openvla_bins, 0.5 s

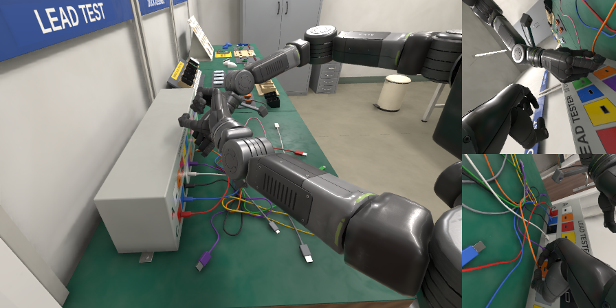R -79 -6 712, -47 66 58, -21 55 -81, 1, tips 18 34 107, 19 57 109, 6 45 65, -10 42 59, -22 41 53. L -104 -101 550, -91 -24 35, -41 69 -60, 10, tips 18 -29 106, 17 -65 108, 6 -43 74, -10 -41 66, -22 -39 60. Base. Camera 431, -2 -83 -56

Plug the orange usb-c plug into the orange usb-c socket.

128 129 128 127 122 123 0 128 131 127 129 125 126 128 128 127 128 129 126 128 129 126 128 128 128 128 128 128 25 128 128 128 128 128 128 128 128 128 128 128 128 128 128 128 128 128 128
